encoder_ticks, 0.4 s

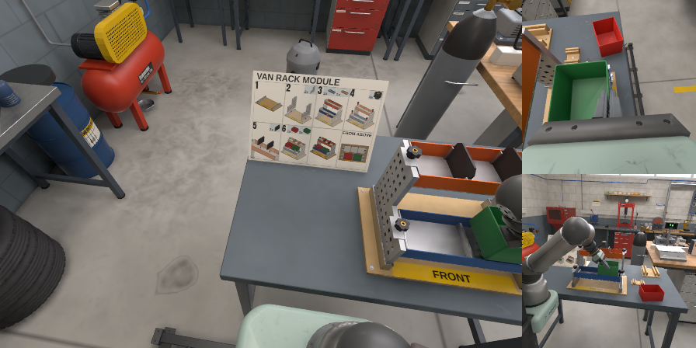R joints 115 52 95 135 -98 83 -64, 285 -372 177, -1 -66 -75, -100 1 0, 2. Torso joints 588. Base. Camera 8 161 682, 62 9 -78, 14 -99 0
3354,2637,3133,3584,937,2993,1324,2,588,0,0,2048

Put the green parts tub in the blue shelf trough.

3326,2657,3083,3600,893,2990,1363,0,589,0,0,2048
